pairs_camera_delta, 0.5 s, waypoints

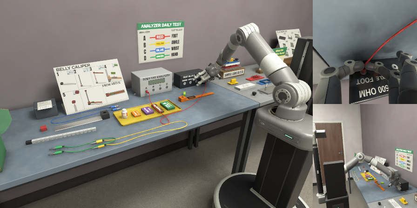R 394 -181 1684, -42 63 66, -82 5 -57, 0, tips 0 -14 157, 30 96 175, 0 9 159, -30 99 175. Base. Camera 604, -1 -90 -43

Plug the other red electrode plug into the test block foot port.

position x=+0 y=-1 z=-1 rotation rx=+0.3 ry=-0.2 rz=+0.0 grip=+29 thumb thumb_x=+0 thumb_y=-13 thumb_z=+1 index index_x=+0 index_y=+28 index_z=-18 middle middle_x=+0 middle_y=+16 middle_z=+0 ring ring_x=+0 ring_y=+25 ring_z=-17 | base forward=+0 left=+0 turn_left=+0.0
